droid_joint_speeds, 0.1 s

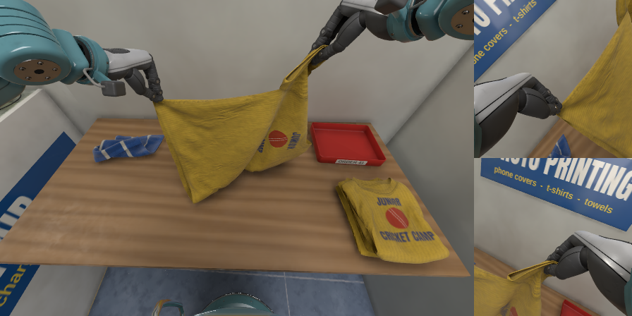R joints 103 58 -74 119 62 -61 73, 539 -159 420, 31 43 -85, 94 0 34, 0, tips 15 39 125, 22 49 125, 4 46 125. L joints 84 55 -60 124 55 -74 50, 519 182 340, 27 -9 -96, -92 27 -28, 0, tips 14 -45 124, 22 -48 125, 4 -45 124. Torso joints 328. Base. Head 0 50. Camera 138 0 579, 64 0 -77, 0 -100 0

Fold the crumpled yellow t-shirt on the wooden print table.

[0.20, -0.31, 0.06, -0.47, 0.08, -0.02, -0.23, 1.00, 0.000, 0.000, 0.000, 0.000, 0.000, 0.000, 0.000, 0.000, 0.000, 0.21, -0.18, 0.14, -0.57, 0.22, 0.12, -0.49, 1.00, 0.000, 0.000, 0.000, 0.000, 0.000, 0.000, 0.000, 0.000, 0.000, 0.006, 0.000, 0.000, 0.00, 0.00, 0.00]
